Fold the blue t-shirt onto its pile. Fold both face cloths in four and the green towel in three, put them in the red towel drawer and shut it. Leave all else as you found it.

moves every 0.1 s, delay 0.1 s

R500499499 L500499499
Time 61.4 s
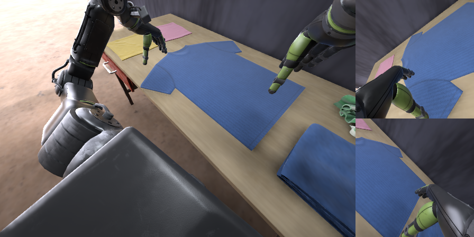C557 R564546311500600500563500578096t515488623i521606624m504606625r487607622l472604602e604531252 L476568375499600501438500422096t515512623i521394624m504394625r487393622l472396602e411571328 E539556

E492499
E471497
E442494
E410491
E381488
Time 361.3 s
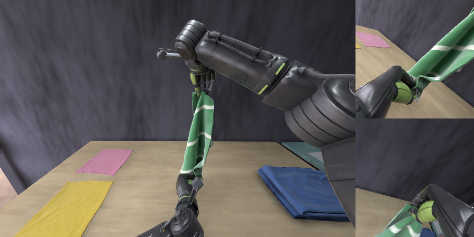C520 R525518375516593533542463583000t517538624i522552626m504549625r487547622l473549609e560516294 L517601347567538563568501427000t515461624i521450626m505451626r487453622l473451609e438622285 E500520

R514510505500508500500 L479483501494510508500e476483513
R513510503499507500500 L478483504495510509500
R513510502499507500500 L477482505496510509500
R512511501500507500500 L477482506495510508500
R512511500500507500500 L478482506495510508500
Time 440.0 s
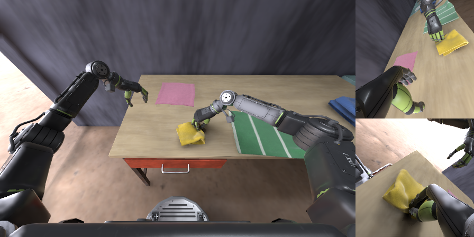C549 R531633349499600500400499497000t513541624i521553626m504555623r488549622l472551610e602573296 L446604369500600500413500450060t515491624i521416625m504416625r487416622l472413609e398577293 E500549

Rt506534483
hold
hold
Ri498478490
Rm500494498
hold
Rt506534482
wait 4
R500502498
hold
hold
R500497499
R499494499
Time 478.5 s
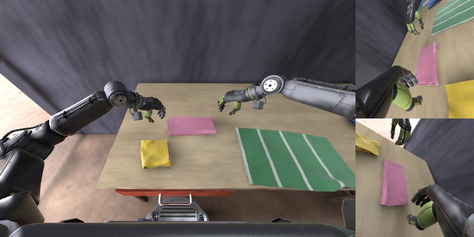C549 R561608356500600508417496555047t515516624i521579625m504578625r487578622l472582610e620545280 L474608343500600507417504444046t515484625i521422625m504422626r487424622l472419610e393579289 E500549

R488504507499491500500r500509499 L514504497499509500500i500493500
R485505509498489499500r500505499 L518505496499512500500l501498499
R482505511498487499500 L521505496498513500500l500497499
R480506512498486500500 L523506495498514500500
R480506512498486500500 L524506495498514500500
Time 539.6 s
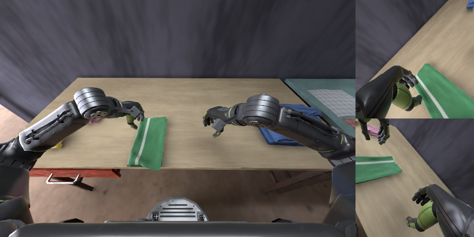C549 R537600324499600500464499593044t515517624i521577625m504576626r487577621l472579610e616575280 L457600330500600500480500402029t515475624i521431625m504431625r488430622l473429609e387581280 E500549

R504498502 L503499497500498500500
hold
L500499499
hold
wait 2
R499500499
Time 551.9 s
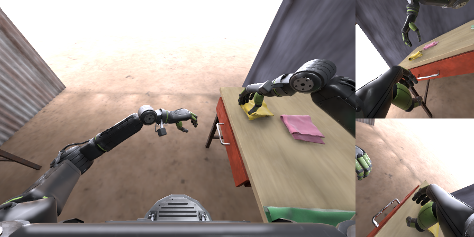C549 R576588345500600500475500597044t515517624i521577625m504576626r487577621l472579610e627565265 L517618337549587501419546463033t515477624i521429625m504429625r488429622l473426609e414603288 E500549

R518496511500501499500 L523509504506511492500
R519497512500502499500 L525510504506511491500
R519499513 L526512503506510492500
R521500514501502500500 L527514502506508493500
R522501515501503500500 L527515501506506494500
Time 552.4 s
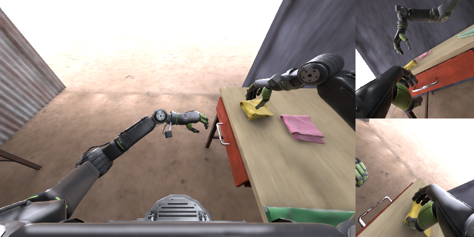C549 R587588352500600500478500598044t515517624i521577625m504576626r487577621l472579610e626565266 L532624340562578498422561485033t515477624i521429625m504429625r488429622l473426609e431610288 E500549

R523502516500503500500 L528517501505505495500
R523502516500503499500 L528517502505505495500
R520502514500503499500e498498505 L525516501505505496500
R517501511 L521513500504504497500e526495504
R513499508501502500500 L515508500503502497500e518493505
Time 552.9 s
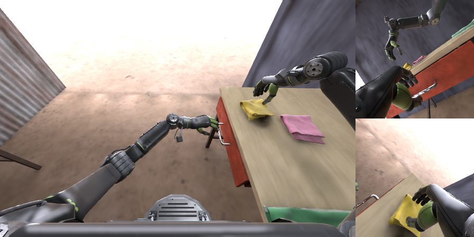C549 R600589360500600499483501599044t515517624i521577625m504576626r487577621l472579610e625564269 L547633341569572498428569498033t515477624i521429625m504429625r488429622l473426609e449611288 E500549

R508499506 L510506500502501498500e513494504
R504499502 L505503499501501499500
R500499500
hold
hold
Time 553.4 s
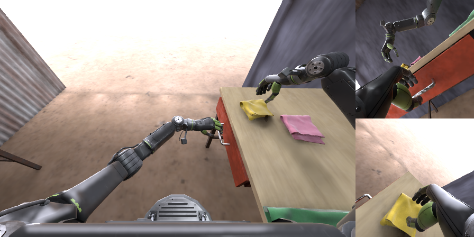C549 R603590363500600500485500599044t515517624i521577625m504576626r487577621l472579610e624565270 L551636342571571498429571501033t515477624i521429625m504429625r488429622l473426609e453610289 E500549

hold
hold
R499498499
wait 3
R499498499 L501500499
L502501499e503497503
L503502499e503496504
L503502499e504497503
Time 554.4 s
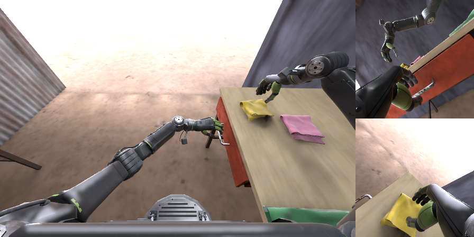C549 R603590363500600500485500599044t515517624i521577625m504576626r487577621l472579610e624565270 L552637342571571498429571501033t515477624i521429625m504429625r488429622l473426609e453609290 E500549

L504502499e505498502
L504502499e506498501
L503502499e506498501
L503502499e506497501
L503503499e506497501
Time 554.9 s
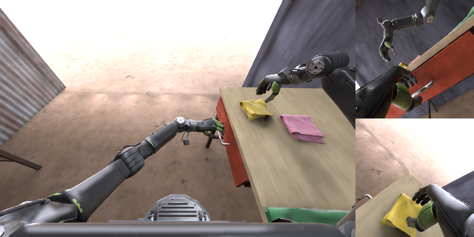C549 R603590363500600500485500599044t515517624i521577625m504576626r487577621l472579610e624565270 L554638342571571498429571501033t515477624i521429625m504429625r488429622l473426609e455608291 E500549

L504503498
L504502498
L503503499
L503503499
L504502499
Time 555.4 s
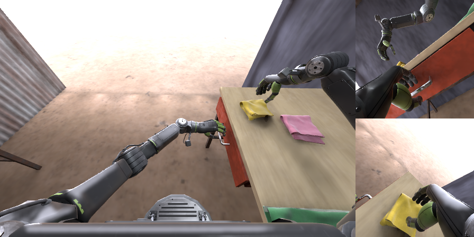C549 R603590363500600500485500599044t515517624i521577625m504576626r487577621l472579610e624565270 L557641341571571498429571501033t515477624i521429625m504429625r488429622l473426609e459607291 E500549

L503502499e505496503
L503502499e504495503
L503502499
L504502498
L503503498
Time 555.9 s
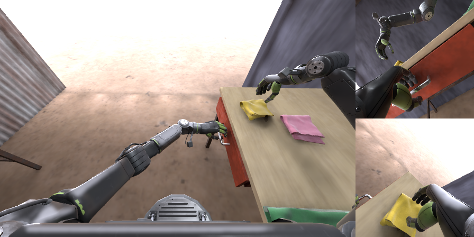C549 R603590363500600500485500599044t515517624i521577625m504576626r487577621l472579610e624565270 L559643341571571498429571501033t515477624i521429625m504429625r488429622l473426609e462606291 E500549

L503502499
L502501499e505495503
L502500499m500499501e503495504
L501500499
hold
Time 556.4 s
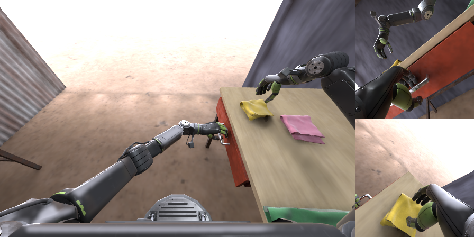C549 R603590363500600500485500599044t515517624i521577625m504576626r487577621l472579610e625565270 L560644341571570498430571501032t515477624i521429625m504431625r488429622l473426609e463604292 E500549

Lm499497501
Lt500496500i500505500m499503501r500505500l500505500
Lm500504500
Lt500496500i500505500m500505500r500505500l500505500
Lt500496500i500505500m500505500r500505500l500505500
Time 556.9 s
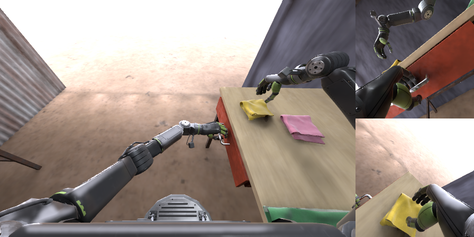C549 R603590363500600500485500599044t515517624i521577625m504576626r487577621l472579610e624565270 L560644341571570498430571501024t515473624i521434625m504435625r488433622l473431609e463604292 E500549

Li500505500m500505500r500505500l500505500
Lt500497500i500505500m500505500r500505500l500505500
Lt500496500i500505500m500505500r500505500l500505500
Lt500496500i500505500m500505500r500505500l500505500
Lt500496500i500506500m500505500r500505500l500505500
